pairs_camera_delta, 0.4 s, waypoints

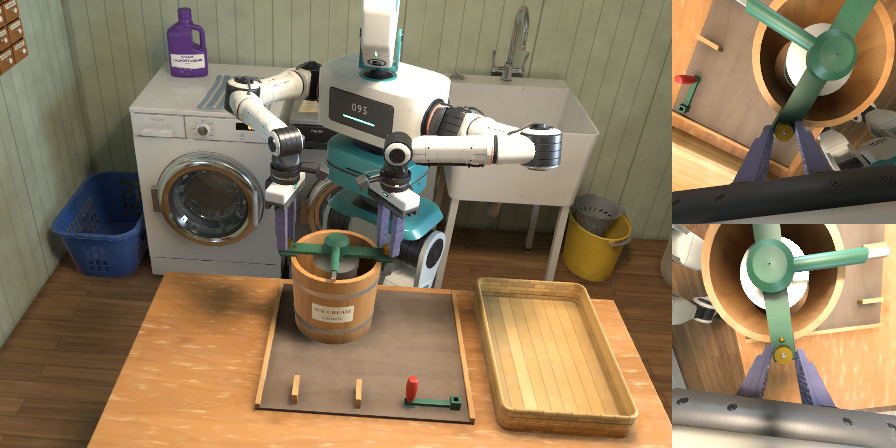R -120 37 1572, -4 84 55, -32 51 -80, 36. L 124 54 1567, -4 84 55, -57 -47 67, 36. Base. Camera 1139, 4 -84 -55

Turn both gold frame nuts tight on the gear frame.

R: position x=+0 y=+0 z=+0 rotation rx=+2.0 ry=-41.8 rz=-27.3 | L: position x=+0 y=+0 z=+0 rotation rx=+2.0 ry=-42.2 rz=-27.5 | base forward=+0 left=+0 turn_left=+0.0
